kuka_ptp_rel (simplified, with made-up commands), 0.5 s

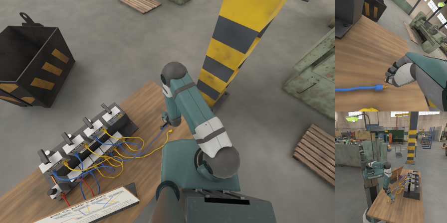R joints -31 69 124 -49 9, 388 218 887, -7 7 -100, 92 40 -4, 0, tips 15 39 124, 22 54 126, 4 54 125. Torso joints 880. Base. Head 3 63. Camera 3 177 1812, 45 2 -89, 5 -100 0

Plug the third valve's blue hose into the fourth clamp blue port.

PTP_REL {A1 1.46, A2 -3.81, A3 -2.45, A4 18.95, A5 27.98}
GRIP(28.6)
SET_thumb({thumb_x 0.1, thumb_y -6.3, thumb_z -1.0})
SET_index({index_x -1.3, index_y 3.0, index_z -1.9})
SET_middle({middle_x 0.0, middle_y 8.5, middle_z -0.4})
